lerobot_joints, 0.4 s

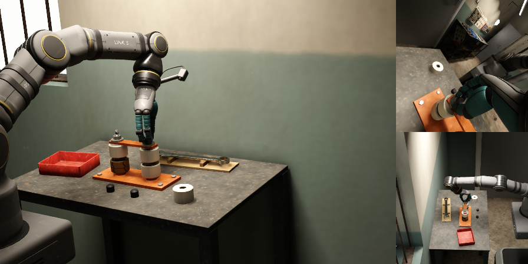R joints -15 59 -35 49 12 112 151, 505 -45 907, 0 0 -100, -96 -28 0, 11, tips 14 28 104, 19 51 104, 5 52 104. Torso joints 492. Base. Camera -610 -860 1319, 82 50 -28, 51 -86 -6
{"j1.pos": -14.8, "j2.pos": 58.6, "j3.pos": -34.9, "j4.pos": 49.3, "j5.pos": 12.4, "j6.pos": 111.7, "j7.pos": 150.9, "grip.pos": 14, "thumb_x.pos": 13.6, "thumb_y.pos": 27.6, "thumb_z.pos": 103.8, "index_x.pos": 19.3, "index_y.pos": 50.9, "index_z.pos": 104.3, "middle_x.pos": 5.4, "middle_y.pos": 51.5, "middle_z.pos": 104.2, "t1.pos": 492.3, "forward.pos": 0.0, "left.pos": 0.0, "turn_left.pos": 0.0}

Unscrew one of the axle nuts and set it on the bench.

{"j1.pos": -30.1, "j2.pos": 42.1, "j3.pos": -35.0, "j4.pos": 78.5, "j5.pos": -10.8, "j6.pos": 81.5, "j7.pos": 117.6, "grip.pos": 0, "thumb_x.pos": 13.4, "thumb_y.pos": 37.4, "thumb_z.pos": 101.3, "index_x.pos": 19.6, "index_y.pos": 49.4, "index_z.pos": 104.4, "middle_x.pos": 5.5, "middle_y.pos": 47.1, "middle_z.pos": 103.3, "t1.pos": 492.3, "forward.pos": -0.1, "left.pos": 0.0, "turn_left.pos": 0.0}
